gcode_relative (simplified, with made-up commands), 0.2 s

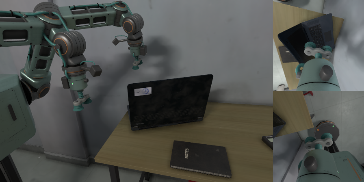R 452 76 288, 0 0 -100, 0 -100 0, 40. L 534 418 329, -5 25 -97, 9 97 24, 40. Camera 781 -337 525, -30 87 -38, 95 30 -8

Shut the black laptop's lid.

T2 G91 G1 X40.5 Y-20.7 Z6.2 A5.8 B1.3 C-1.8 S40.0
